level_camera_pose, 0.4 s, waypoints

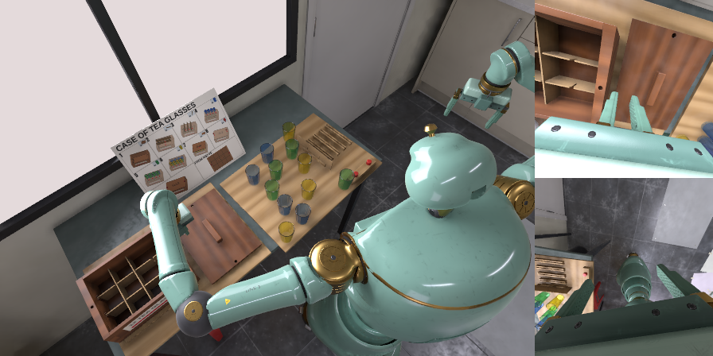R 584 749 659, -1 100 1, 89 1 -46, 110. L -316 916 359, -1 100 0, 76 1 64, 22. Base. Camera 1066, -4 85 52, 100 5 0
R646687415499600501589501454110 L421729340499600500576501564022 B500500500

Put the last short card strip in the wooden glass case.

L450729364500600500576500565022
